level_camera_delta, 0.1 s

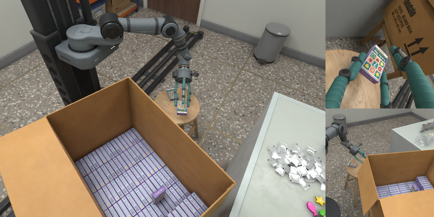R 156 914 797, -5 43 -90, -2 -90 -43, 66. Base. Camera 1469, 4 77 64, 100 -5 0

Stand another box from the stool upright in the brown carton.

R502470492501503497498 B500500500
